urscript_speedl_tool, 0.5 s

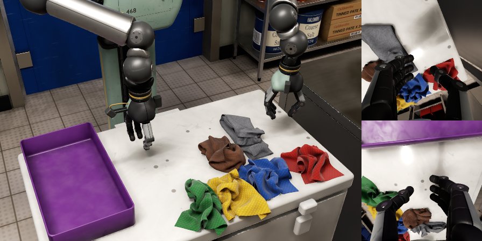R -108 809 985, 0 100 1, -42 -1 91, 34, tips 0 -26 145, 23 25 147, 0 25 147, -23 25 147. L 311 814 1127, 0 100 1, 98 0 -21, 34, tips 0 27 145, 23 -25 147, 0 -25 147, -23 -25 147. Base. Camera 1780, 0 60 80, 100 0 0

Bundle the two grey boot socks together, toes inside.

speedl(in_tool([0.000, 0.000, 0.000, 0.00, 0.00, 0.00]), a=5) # right
rq_move(186) # right
set_thumb([0.000, 0.000, 0.000]) # right
set_index([0.000, 0.000, 0.000]) # right
set_middle([0.000, 0.000, 0.000]) # right
set_ring([0.000, 0.000, 0.000]) # right
speedl(in_tool([0.029, -0.052, 0.007, 0.01, -0.06, -0.66]), a=5) # left
rq_move(183) # left
set_thumb([0.000, 0.000, 0.000]) # left
set_index([0.000, 0.000, 0.000]) # left
set_middle([0.000, 0.000, 0.000]) # left
set_ring([0.000, 0.000, 0.000]) # left
set_base([0.000, 0.000, 0.000])
